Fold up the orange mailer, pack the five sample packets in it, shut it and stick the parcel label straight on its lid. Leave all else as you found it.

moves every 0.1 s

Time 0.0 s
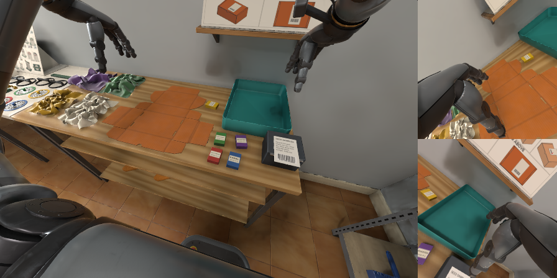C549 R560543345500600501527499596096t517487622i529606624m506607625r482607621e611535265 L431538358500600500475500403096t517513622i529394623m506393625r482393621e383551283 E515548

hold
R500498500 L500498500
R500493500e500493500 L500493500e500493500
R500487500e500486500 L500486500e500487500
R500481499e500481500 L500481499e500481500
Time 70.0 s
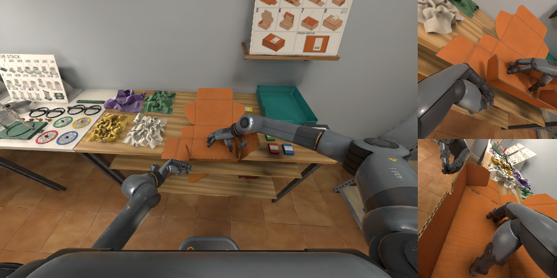C550 R513645356498600502406497534096t517488622i529606623m506610624r482607621e596572292 L474640322590542514529468410000t516460623i524448625m506450624r487448621e410612208 E500550

Rm500489503 L457494516500501500500
Rm500489503 L466491531499503501500
Rm500489503 L475490543498505501500
Rt501503500m500488502 L481489549498507501500
R503513498 L483488552498507502500
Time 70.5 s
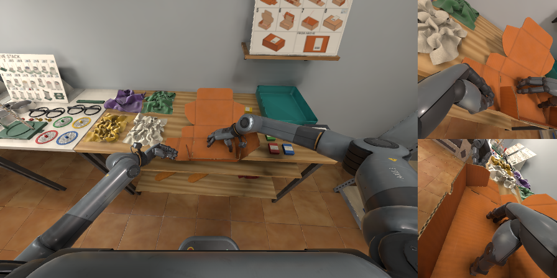C550 R513644356498600502406497534096t517488621i529606623m506609624r482607621e596572292 L458635341590544504521467408000t516460623i524448625m506450624r487448621e393604226 E500550

Rt501504501m500487503 L484488552498507502500
Rm500487503 L487491552499505501500
L492495552
Rm500487503 L497500552499499501500
L499503552500497501500
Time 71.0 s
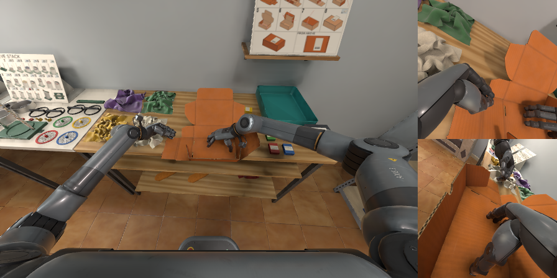C550 R513644356498600502406497533096t517488621i529606623m506609624r482607621e596572291 L453632369589545499516465408000t516460623i524448625m506450624r487448621e394600255 E500550

Rm500486503 L501505552500495501500
L502506553500494500500
L507508550500495500500
Rt500504501 L515510544500496501500
Rm500485503 L528510529500497501500
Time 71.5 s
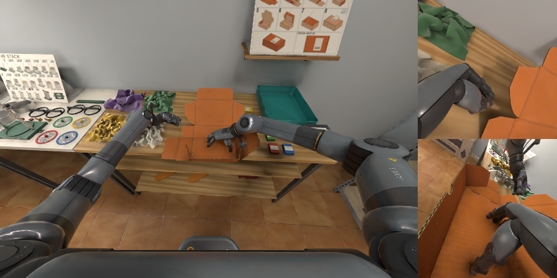C550 R513644356498600502406497533096t517488622i529606623m506608624r482607621e596572291 L458634394589545505522465409000t516460623i524448625m506450624r487448621e408598278 E500550

L542508507
Rm500485502 L536507492
L513508486
Rt500503500m500484502 L493508482
L486505478499500500500e480504478
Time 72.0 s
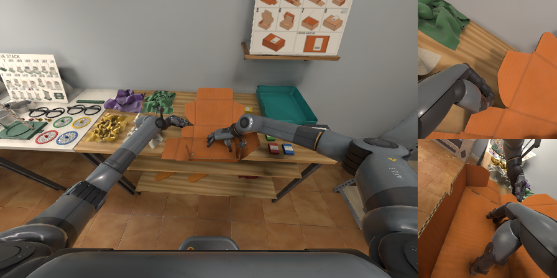C550 R512644356498600502406497533096t517489622i529606623m506608624r482607621e596572292 L467637388589545506524466409000t518459623i524448625m506450624r487448621e411602275 E500550

L488501474499501500500
Rt501504501 L493502469t501487495i499510496m500503498
Rm500484502 L501501468500502500500t501492498i499506497m500502499
L508502468t500498500i500503499m500501500
Rm500484503 L517499473500502500500t500499500i500502499m500500501
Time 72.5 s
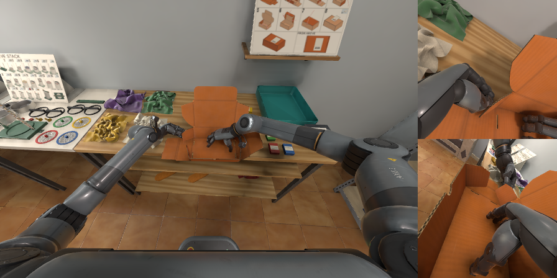C550 R512644356498600502406497533096t517488621i529606623m506607624r482607621e596572292 L466637371589546504522465409000t517458623i524447625m506450624r487448621e402605261 E500550

L524496480500503500500t500499499
L530496489m500501499
L534497498499502500500m500501499
L528498503
L514500503
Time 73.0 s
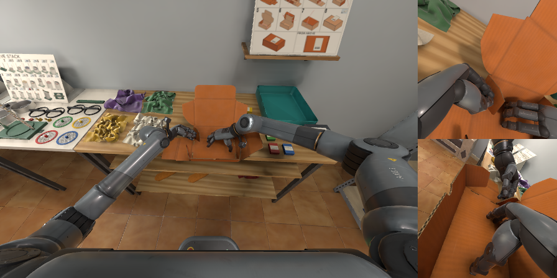C550 R512644356498600502406497533096t517489622i529606623m506608624r482607621e596572292 L480634367589546501519465408000t516459623i524448625m506450624r487448621e406608260 E500550

hold
hold
hold
hold
Rm500483502 L500502502
L500503503
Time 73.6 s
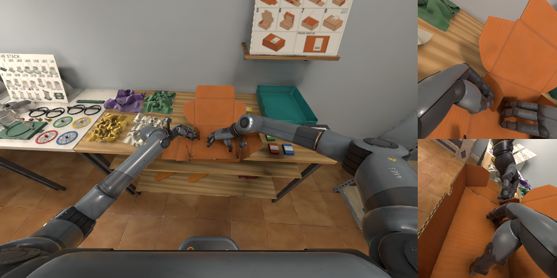C550 R512644356498600502406497533096t517489622i529606623m506608624r482607621e596572292 L480634367589546501519465408000t516459623i524448625m506450624r487448621e406608260 E500550

L501503503
hold
hold
hold
hold
L482497502t501498500
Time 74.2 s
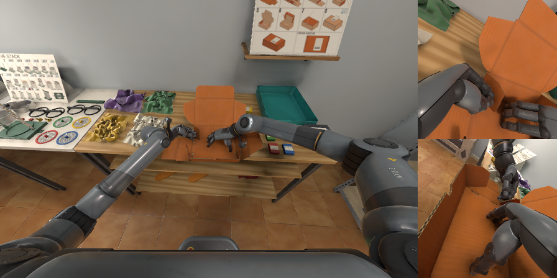C550 R512644356498600502406497533096t517489622i529606623m506607624r482607621e596572292 L481635367589546501519465408000t516459623i524448625m506450624r487448621e406608260 E500550

L463493501t500508502i501492502m500490502r499490502
L457492493500499500500t500529504i502474504m500474504r498474503
L460493485500497500500t500543501i504456501m500456501r496457500
L463494478500495500500t500537499i503466499m500465499
L467495476500494500500i502480497
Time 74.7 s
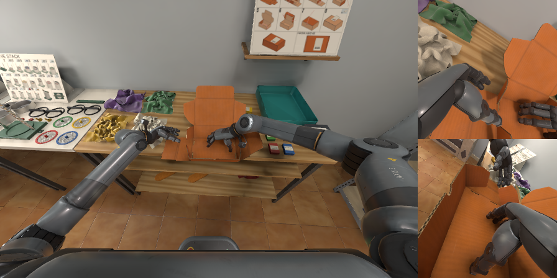C550 R512644356498600502406497533096t517489622i529606623m506607624r482607621e596572292 L458630360589546507525466409077t516501625i528407627m506407626r483406622e395603249 E500550

L481498485t500509498i501492498m500490498r499491498
Rm500484503 L495500497m500495499
Li500498499
Rm500484503
hold
hold
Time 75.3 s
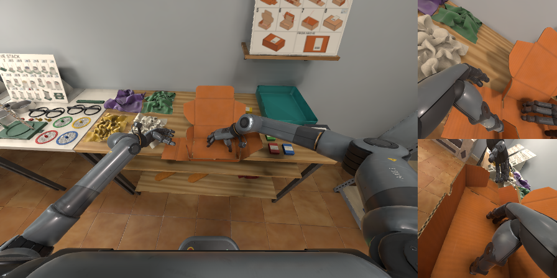C550 R512644356497600502406497533096t517489622i529606623m506607625r482607621e596572291 L454630357589545508526465410088t516506624i528402625m506401625r483401621e392602243 E500550

hold
hold
hold
hold
Rm500485502
hold
hold
hold
hold
hold
hold
hold
hold
Rm500486502
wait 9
Rm500487502
hold
hold
hold
hold
hold
Rm500487501
hold
hold
Rm500487502
hold
hold
Rm500487503 L513489511510510494500t500498501i500501501r500502500
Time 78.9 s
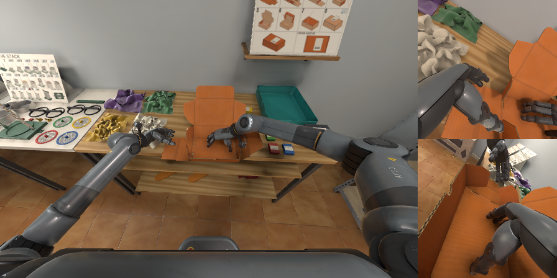C550 R512644356498600502406497533096t517489622i529606623m506607624r482607621e596572292 L454630357589545508526465410088t516506624i528401625m506401625r483401621e392602244 E500550

L525478522521520488500t500499500i500501500r500501500
L529473527526524486500t501495501i500502500m500501500r500502500
L530470528528525485500t501485502i499508501m500504500
L533480521522519487500t501473501i499514501m500508500
L536502511511509493500t501473500i499515501m500508500
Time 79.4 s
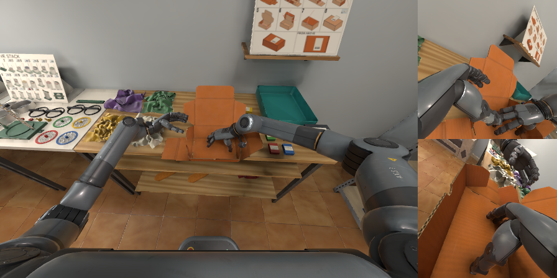C550 R512644356498600502406497533096t517490622i529606623m506607624r482607621e596572291 L470616368596524485484506402067t517491626i527410626m506405625r483403621e405606263 E500550

L528519503t500513498i501493499m500498500
L513523501500500500500
L502518497t499522498
L500509489
L502502482498499499500
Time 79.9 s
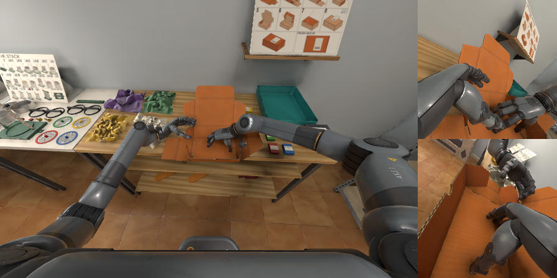C550 R512644356498600502406497533096t517490622i529606623m506607624r482607621e596572292 L477624367596523484481509402082t517502624i528403625m506403625r483403621e410610262 E500550

L503498481497498498500
L504499481496498497500
Rm500486503 L504502481495499496500
L506504481495496495500
L508506481494489494500r500503501
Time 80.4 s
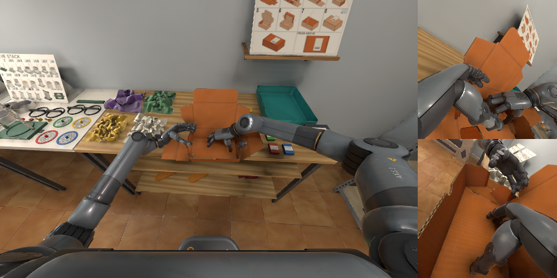C550 R512644356498600502406497533096t517490622i529606623m506607625r482607621e596572292 L479623355598516488487505401084t517503624i528403625m506403625r483401621e407613250 E500550

L508508484498489495500e500507468
L504509491507494497500
L502511496512499499500
L501512498513500500500r500504500
L501510498510500500500
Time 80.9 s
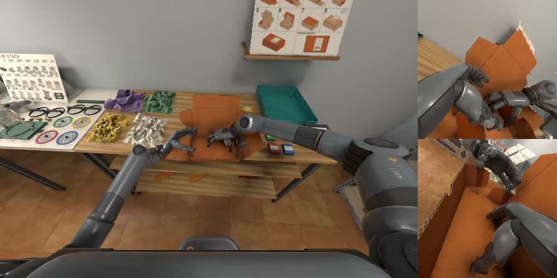C550 R512644356498600502406497533096t517490622i529606623m506607625r482607621e596572292 L481625350599512501498521402084t517503624i528403625m506403625r483402621e414618240 E500550

hold
Rm500487502 L500505501r500503501
hold
Rt501503501
hold
Lt498501500
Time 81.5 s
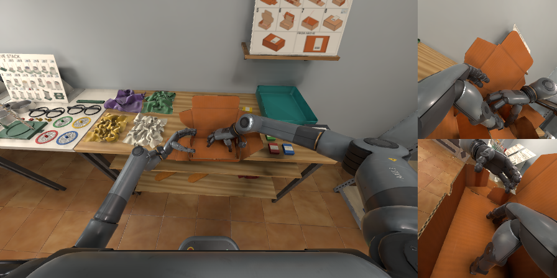C550 R512644356498600502406497533096t517490622i529606623m506607625r482607621e596572292 L481626350599512501498525403083t518503624i528403625m506403625r483403621e416619239 E500550

L501504502499500500500
Li500499500
L501505502500500500500t498495500i500505500m500506500r501507500
L501505502501500500500t499490500i499511500m500511500r501511500
L500505503501500500500t499490500m500512500r501512500
L500506504502499500500t498492499i499510500m500510500r501512500
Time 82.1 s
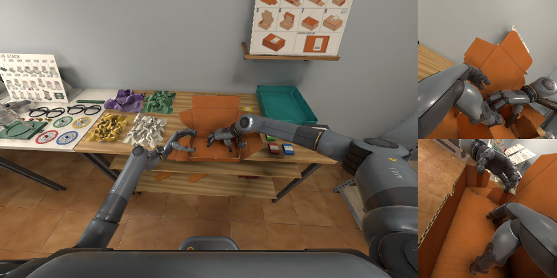C550 R512644356498600502406497533096t517490622i529606623m506607625r482607621e596572292 L481626350599513501498527404066t519495624i527412625m506413625r484410621e417619240 E500550

L501506504502499500500t498493499i500503500m500505500r500505500
Rt501502500 L501506503502499499500t497499500i500503500m500503500r500505500
L500506503503499499500t497502500i500499500m500501500r500505500
L500507503503499500500t498489499i499507499m500505499
L501507503503499500500t499476495i499514498m500508498
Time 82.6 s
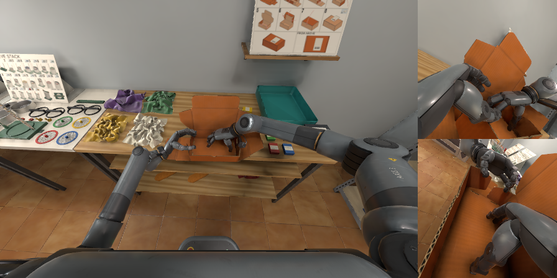C550 R512644356498600502406497533096t517490622i529606623m506607625r482607621e596572292 L481627351599512504500533406051t520485624i527417625m506419625r484417621e420620240 E500550

L500507503504499500500t499471493i499519497m500509498
L500506504504499500500t499487497i499509499m500503500
L500506504504499500500t498504501i500499500m500498500
L500506504503499500500t498514504i501493502m500496501
Lt497516504i501492502m500496501
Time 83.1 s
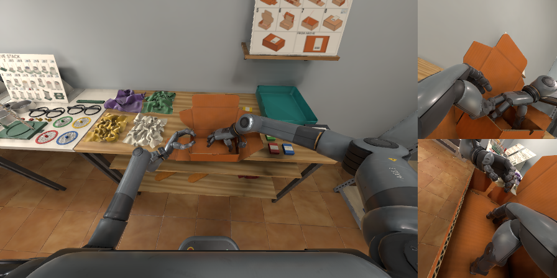C550 R512644356498600502406497533096t517490622i529606623m506607625r482607621e596572292 L481627352599512507501542409022t520465621i526429624m506424623r484418621e423621241 E500550

Rt502502501 Lt497515503i501494501m500497501
Lt497514501i500496500
Lt496512501i500497500m500498500
Rm500488502 Lt496511501
Lt496510501i500498500
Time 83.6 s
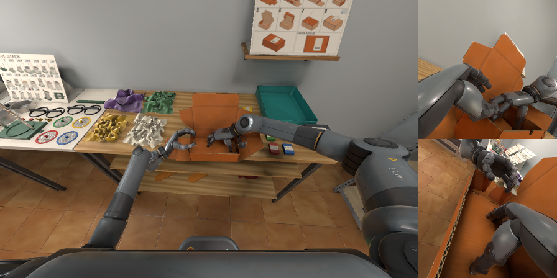C550 R512644356498600502406497533096t517490622i529606623m506607625r482607621e596572292 L481627352599512507501541409038t521476623i526422625m506420624r484418621e423621241 E500550

Lt496510500i500498500
hold
hold
Lm500499500
hold
hold
